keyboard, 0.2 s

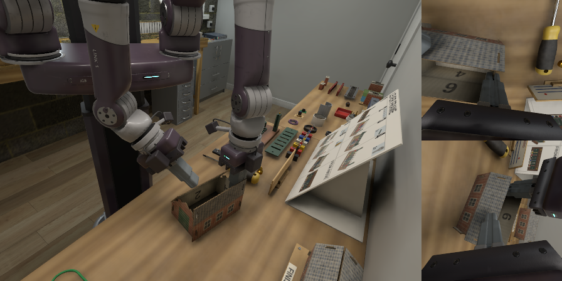R -9 361 393, 70 71 -6, 71 -70 -6, 0. L 99 393 415, 2 100 -2, 75 0 66, 1. Base. Camera 463, 5 54 84, 100 -9 0

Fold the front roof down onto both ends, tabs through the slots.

R> d1 f6 s3 L> x1
